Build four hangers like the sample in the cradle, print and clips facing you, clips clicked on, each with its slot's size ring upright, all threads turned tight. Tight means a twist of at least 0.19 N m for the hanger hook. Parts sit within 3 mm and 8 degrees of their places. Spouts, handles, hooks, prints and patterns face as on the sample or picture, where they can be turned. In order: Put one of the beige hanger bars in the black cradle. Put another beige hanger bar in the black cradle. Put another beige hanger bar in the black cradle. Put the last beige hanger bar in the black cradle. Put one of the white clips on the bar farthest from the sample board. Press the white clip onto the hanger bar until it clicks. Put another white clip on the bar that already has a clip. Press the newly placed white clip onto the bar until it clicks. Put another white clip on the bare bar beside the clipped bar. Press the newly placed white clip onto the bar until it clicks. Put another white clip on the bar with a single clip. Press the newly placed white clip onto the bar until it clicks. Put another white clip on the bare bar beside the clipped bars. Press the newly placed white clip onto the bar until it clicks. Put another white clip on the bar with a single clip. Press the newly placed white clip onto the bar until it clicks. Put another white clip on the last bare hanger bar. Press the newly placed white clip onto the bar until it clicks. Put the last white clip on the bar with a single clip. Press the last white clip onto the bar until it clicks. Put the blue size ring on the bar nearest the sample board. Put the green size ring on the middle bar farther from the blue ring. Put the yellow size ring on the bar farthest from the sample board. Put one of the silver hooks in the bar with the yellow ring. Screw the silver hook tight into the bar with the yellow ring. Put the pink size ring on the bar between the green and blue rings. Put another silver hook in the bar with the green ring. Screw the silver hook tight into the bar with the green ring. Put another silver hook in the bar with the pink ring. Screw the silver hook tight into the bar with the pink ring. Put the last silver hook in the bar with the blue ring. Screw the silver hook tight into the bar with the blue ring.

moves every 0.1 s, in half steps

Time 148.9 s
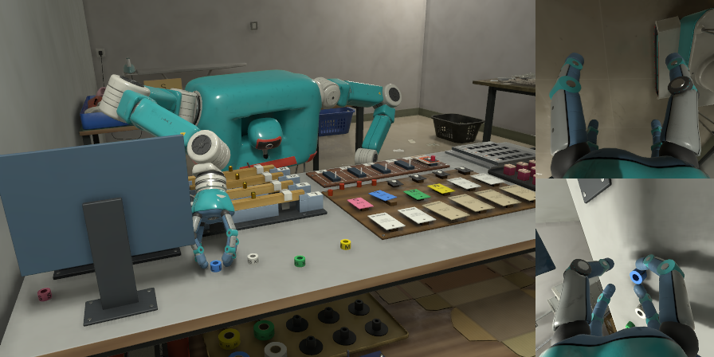C519 R470600427506577436566545561042t500473623i528500623m500528623r472500623e413537507 L584675645500600500454500411126t500573623i573500623m500427623r427500623e612575693

R502502500t500505500i496500500m500495500r505500500
Rt500505500i496500500m500495500r505500500
Rt500504500i496500500m500495500r505500500
Ri496500500
Rt500506497i491500497m500491496r509500496
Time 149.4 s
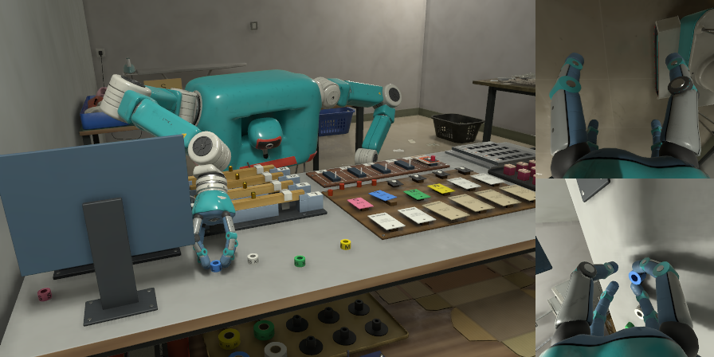C519 R470600427506577436566545561029t500479623i522500623m500521623r479500623e414537506 L584675645500600500454500411126t500573623i573500623m500427623r427500623e612575694

Rt500513494i482500492m500482491r518500491
Rt500499501i499500501m500500501r499500501
R498496500m500502502
Rt500493503
Rm500501501
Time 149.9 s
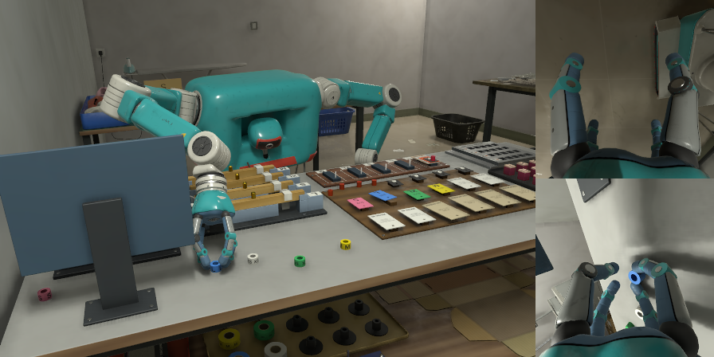C519 R470600427506577436566545561028t500480623i522500624m500521624r480500623e414537506 L584675645500600500454500411126t500573623i573500623m500427623r427500623e612575694

Ri498500499
Rm500500499
Ri498500499m500499499
hold
Rm500498499
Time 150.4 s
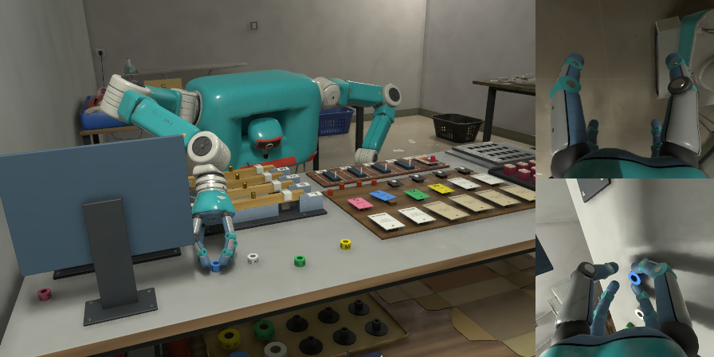C519 R470600427506577436566545561029t500479623i521500623m500522624r480500623e414537506 L584675645500600500454500411126t500573623i573500623m500427623r427500623e612575694

R500496502
R499486508m500498499
R501472516500502500500
R505456538502508498500i498500499m500498499
R514450557504518499500
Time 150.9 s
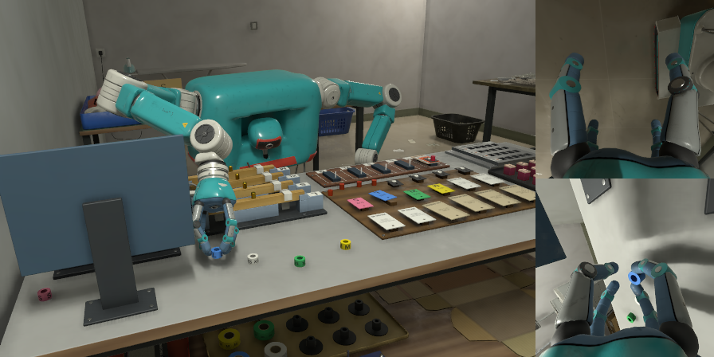C519 R470594433504578437568544558029t500479623i521500623m500521623r480500623e412534508 L584675645500600500454500411126t500573623i573500623m500427623r427500623e612575694

R524450580506534499500
R531454593506548499500m500498500
R534458600504554501500m500497500e553458508
R536460602504556501500
R535460604500556502500i498500500
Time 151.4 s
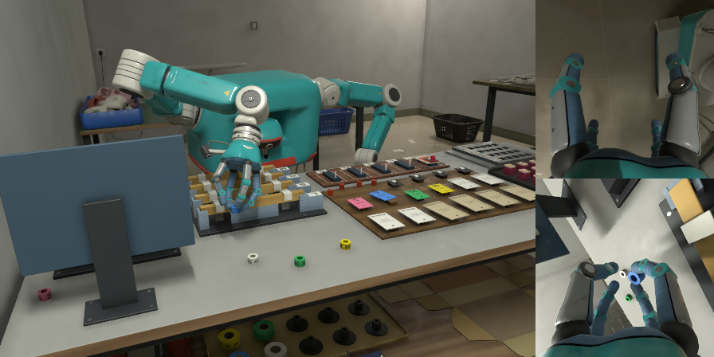C519 R478583458477580444587542524028t500479623i521500623m500521624r480500623e421524510 L584675645500600500454500411126t500573623i573500623m500427623r427500623e612575693

R534462602497554504500m500497499
R531468593495544503500
R528480580495532503500
R518498554
R509512528500506502500i497500499
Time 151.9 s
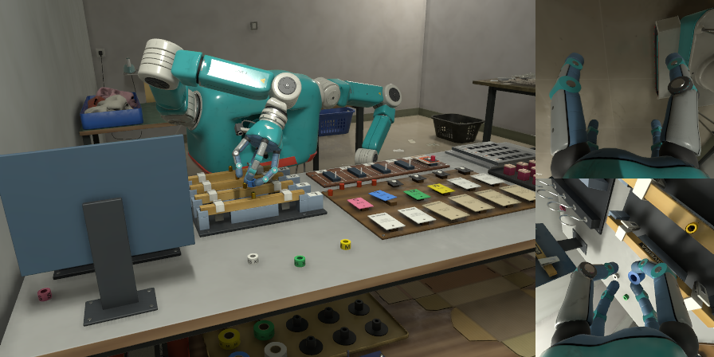C519 R484578478459577451589545497028t500479623i521500624m500521623r480500623e435519512 L584675645500600500454500411126t500573623i573500623m500427623r427500623e612575693

R502514513500502500500
hold
R500500500
Ri497500498m500497498e504494503
hold
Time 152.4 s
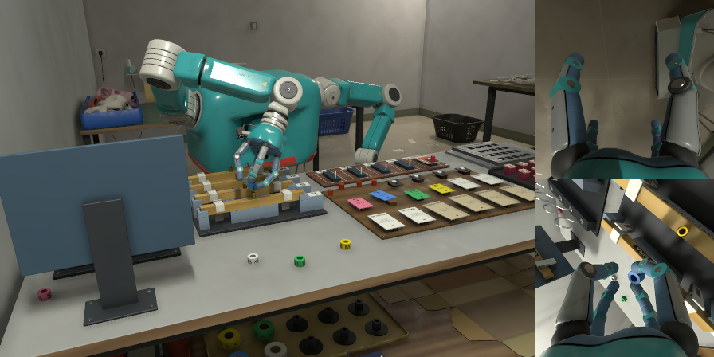C519 R485580479459577451589545496028t500479623i521500623m500520623r480500623e437520512 L584675645500600500454500411126t500573623i573500623m500427623r427500623e612575694

hold
Rm500498499
hold
R500506502500502502500
R500514502498504502500
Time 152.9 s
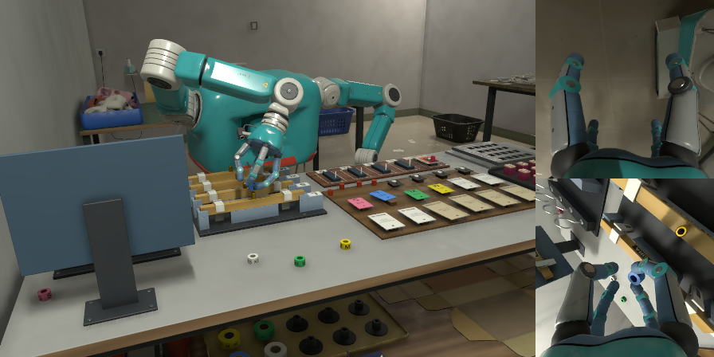C519 R485581479458577451589546495028t500479623i521500623m500521623r480500623e437519512 L584675645500600500454500411126t500573623i573500623m500427623r427500623e612575694

R498520500
R498518500i497500500
R500512502
R500508502m500497500
hold
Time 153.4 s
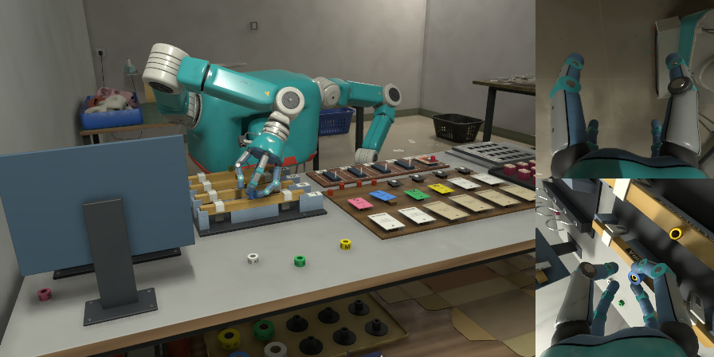C519 R484585479457576451589546494028t500479623i521500623m500521623r480500623e438522511 L584675645500600500454500411126t500573623i573500623m500427623r427500623e612575694

hold
hold
hold
R500498500t500496500i501500499m500501499r496500500
Rt500491500i508500499m500507499r491500500
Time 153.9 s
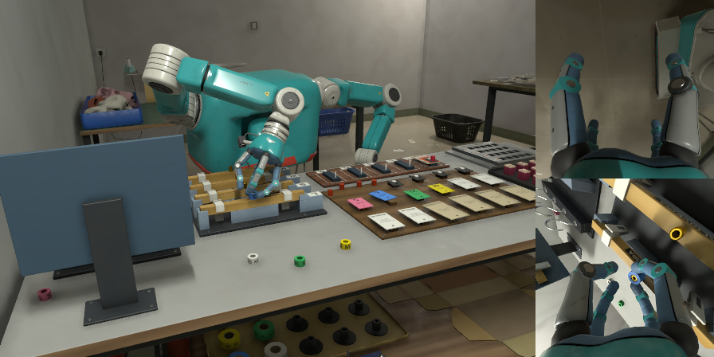C519 R484586479458576451589546494031t500477623i522500623m500522623r478500623e438522511 L584675645500600500454500411126t500573623i573500623m500427623r427500623e612575694

R500500502i509500499m500509499
Ri508500499
Ri504500500m500504500
R500494502i501500501
R505480507
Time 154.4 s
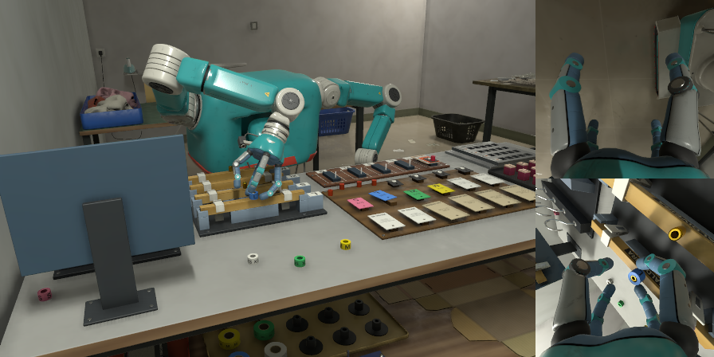C519 R485585479457576451589546494046t500470623i530500623m500529623r471500623e438522511 L584675645500600500454500411126t500573623i573500623m500427623r427500623e612575694

R508468512
R497466516
R485474515
R482486509
R487494506
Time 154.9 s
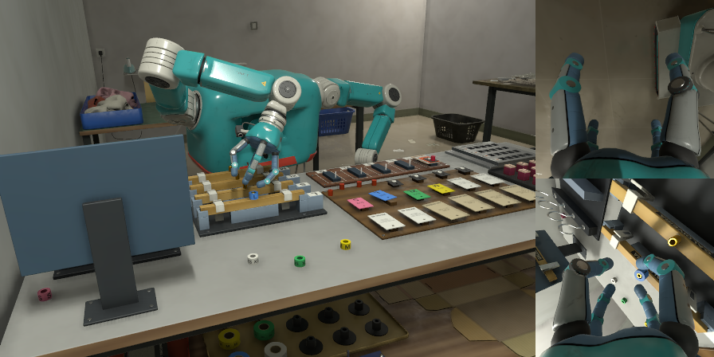C519 R483580482458576451589546494046t500470623i529500623m500529623r471500623e436519512 L584675645500600500454500411126t500573623i573500623m500427623r427500623e612575694

R491498502
hold
hold
hold
R501482492500496500500
R508466477502488498500
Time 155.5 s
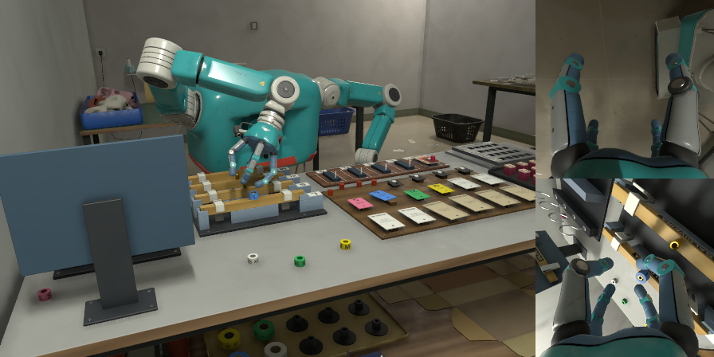C519 R482579482458576451589546495046t500470623i529500623m500529623r471500623e435518513 L584675645500600500454500411126t500573623i573500623m500427623r427500623e612575694

R524466446503480496500
R538480416502472498500e515510497
R546492395502468498500e527518495
R549494389502466498500
R548496387500466498500
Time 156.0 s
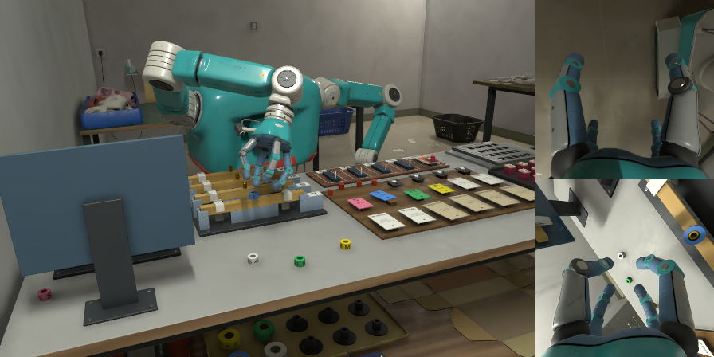C519 R493574459472579445588544519046t500470623i529500623m500529623r471500623e439522512 L584675645500600500454500411126t500573623i573500623m500427623r427500623e612575693

R547502389498466500500
R546520395496464501500
R541542410496466501500
R523566441496472499500e520548492
R509578475496480499500
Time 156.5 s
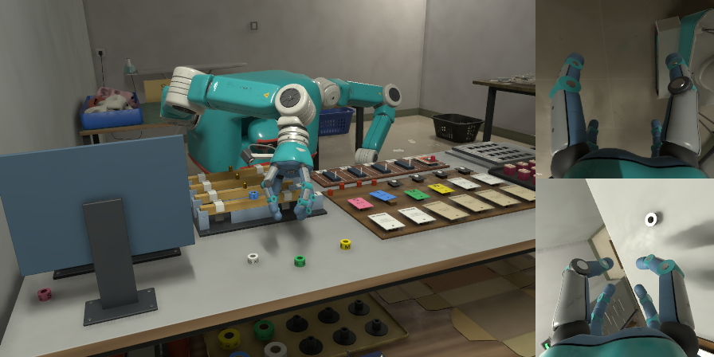C519 R504583434489578438579545542046t500470623i529500623m500529623r471500623e450535509 L584675645500600500454500411126t500573623i573500623m500427623r427500623e612575693

R500564492
R497544493498496500500
R499522494
hold
R500498500
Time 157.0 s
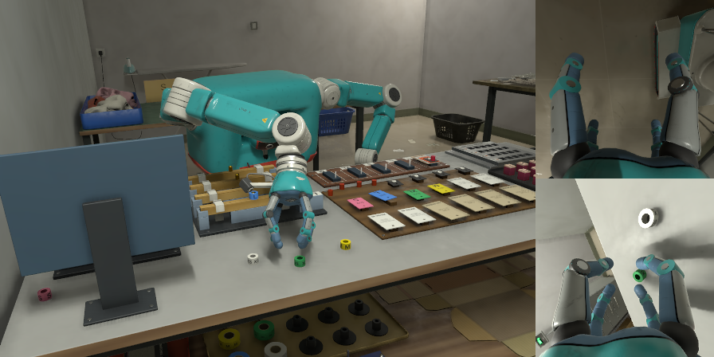C519 R504594432493577436577545546046t500470623i529500623m500529623r471500623e449540508 L584675645500600500454500411126t500573623i573500623m500427623r427500623e612575693

R500498502
hold
hold
R511498498
R521504494
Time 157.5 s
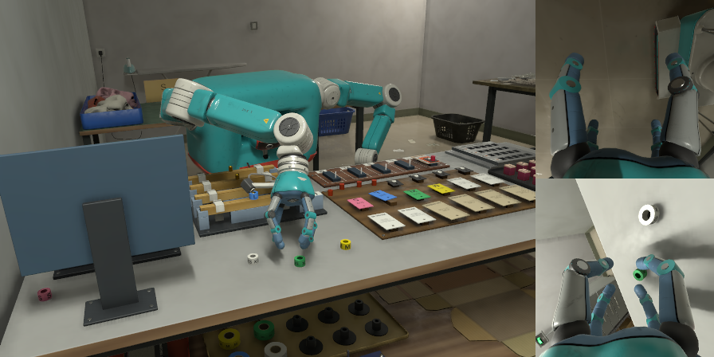C519 R505594432493577436577545546046t500470623i529500623m500529623r471500623e450541508 L584675645500600500454500411126t500573623i573500623m500427623r427500623e612575693

R522516490
R512522488
R504520489
R499514494t500504500i495500500m500497501r505500500
R498506498t500505500m500491501r506500500
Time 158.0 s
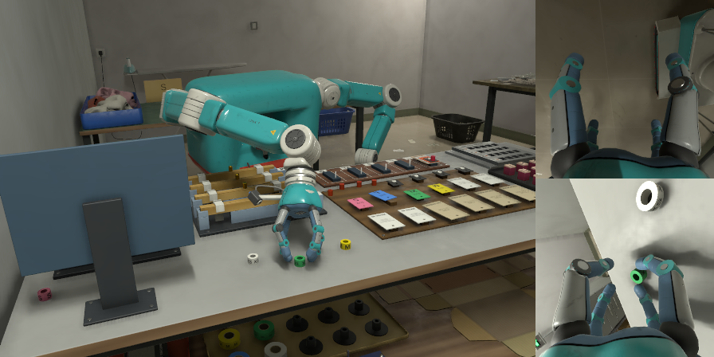C519 R508600429492577437577545546042t500473623i527500623m500528623r473500623e457547509 L584675645500600500454500411126t500573623i573500623m500427623r427500623e612575693

R500502500t500505500i494500500m500496500r506500500
Rt500505500i494500500m500494500r505500500
Rt500501500i498500499m500497499r502500499
Rt500509496i487500494m500485494r514500494
Rt500517492i476500487m500474487r525500487
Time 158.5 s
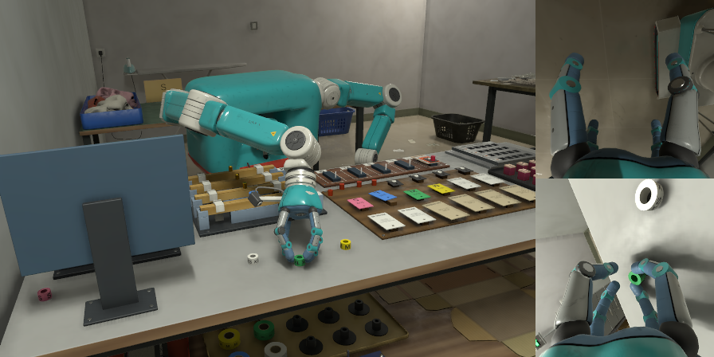C519 R508600429493577437577545546024t500482621i520500622m500519622r484500620e457548509 L584675645500600500454500411126t500573623i573500623m500427623r427500623e612575693

Rt500520489i471500482m500470481r528500482
Rt500512493i473500484m500474484r517500489
Rt500488507i501500502m500503502r482500510
R499490504m500504502
R500478510
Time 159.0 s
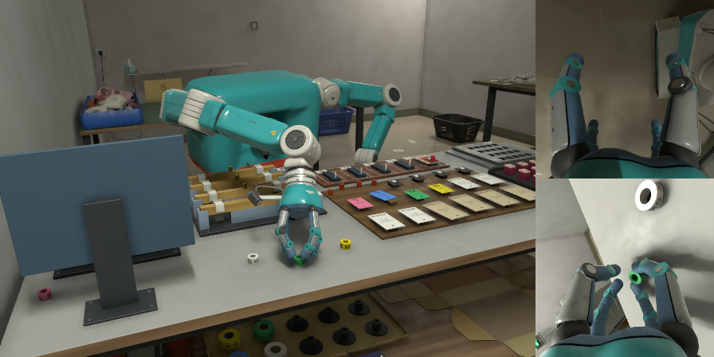C519 R508599429493577437577545546027t500481623i522500624m500521623r484500622e457547509 L584675645500600500454500411126t500573623i573500623m500427623r427500623e612575693

R501456514500502498500
R501432516500508498500
R491424535502514498500
R478430565504520499500e463430503
R461448588504524501500i498500500m500499500e447428502
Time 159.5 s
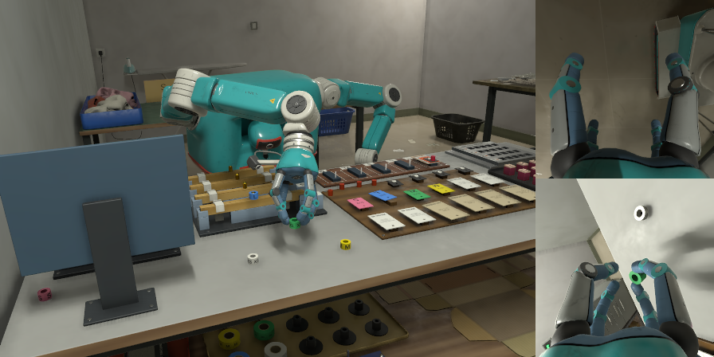C519 R505583440486578439582543537029t500479623i522500624m500522624r480500623e452535510 L584675645500600500454500411126t500573623i573500623m500427623r427500623e612575693

R454468605504526501500e440438503
R452486613504526499500i498500499e442452503
R450488615502528500500m500498500e452458507
R450488617502528500500m500498499e462462509
R452488613502528500500i499500499m500497499e468468510
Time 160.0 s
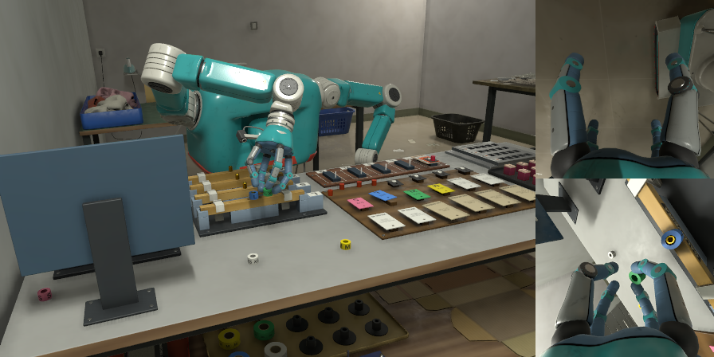C519 R493579467474579444588543519029t500479623i521500623m500522624r480500623e437522511 L584675645500600500454500411126t500573623i573500623m500427623r427500623e612575693

R452488613502528502500e475470512
R452490615500528502500e481472513
R452488615500528502500e485472514
R452488613500528502500m500497499e496460524
R456492606497524504500e501458527
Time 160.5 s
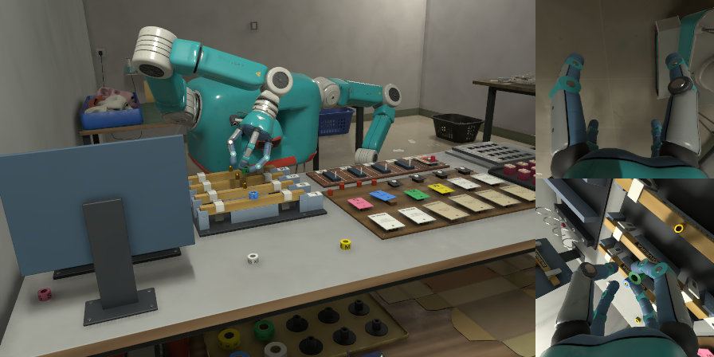C519 R479576500459578452590544494028t500479623i521500623m500521624r480500623e432513516 L584675645500600500454500411126t500573623i573500623m500427623r427500623e612575694

R460498594497518504500e504466523
R471508568500512502500e508470522
R484518540502506500500m500497499e512480514
R494520519
R497512507
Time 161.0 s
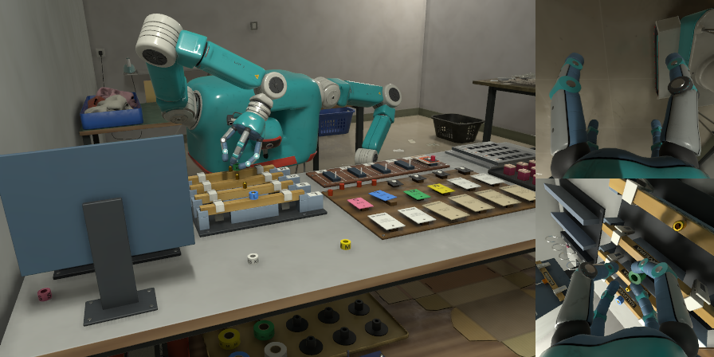C519 R473579513455577455588545488028t500479623i521500623m500521623r480500623e434506520 L584675645500600500454500411126t500573623i573500623m500427623r427500623e612575694

R498504502
Ri497500500
Ri497500499m500498498
hold
hold
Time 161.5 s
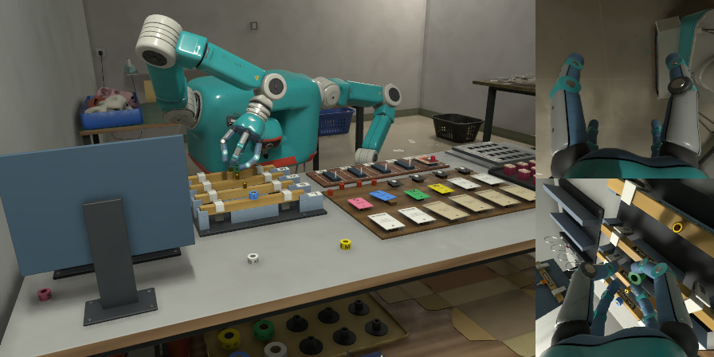C519 R473580513454577455588545488028t500479623i521500623m500521622r480500623e434507520 L584675645500600500454500411126t500573623i573500623m500427623r427500623e612575694

hold
hold
R500506500
R500514500502500500500m500497500
R500518500
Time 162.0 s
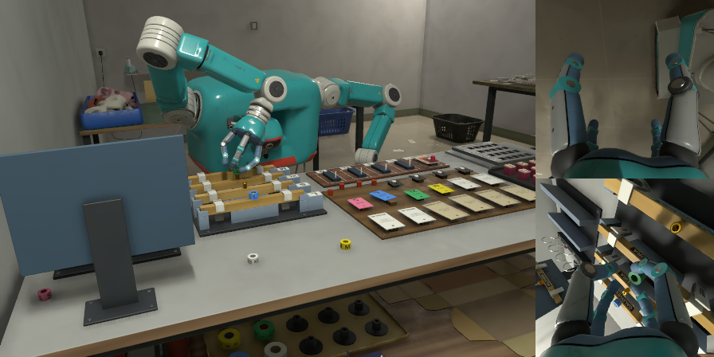C519 R473582512454577456588546488028t500479623i521500623m500521623r480500623e435508519 L584675645500600500454500411126t500573623i573500623m500427623r427500623e612575694

R500518502
R500514502
R500508500
R500504500
hold
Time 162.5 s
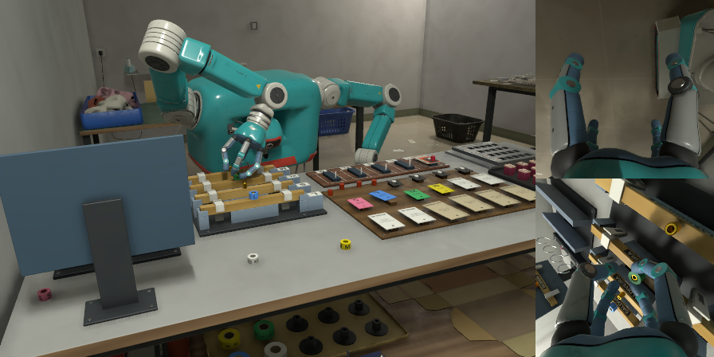C519 R473585512454577456588546488028t500479623i521500623m500521623r480500623e436509518 L584675645500600500454500411126t500573623i573500623m500427623r427500623e612575694

hold
hold
Rt500492500i506500500m500506500r492500500
Rt500491500i508500500m500508500r491500500
Ri509500500m500509500
Ri505500500m500505500
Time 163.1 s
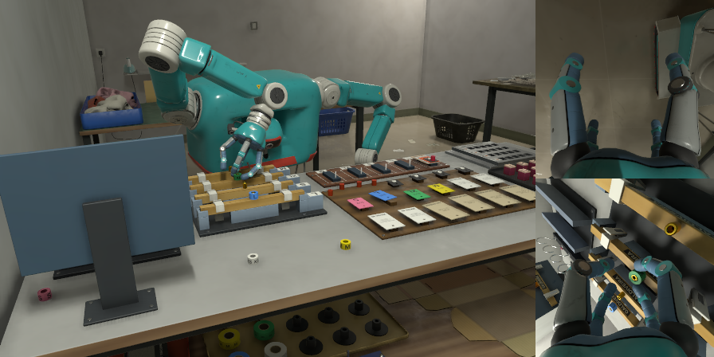C519 R473585512454577456588546488043t500471623i527500623m500527623r472500623e436509518 L584675645500600500454500411126t500573623i573500623m500427623r427500623e612575694

hold
R500496502
R505484507
R506470511
R497466514
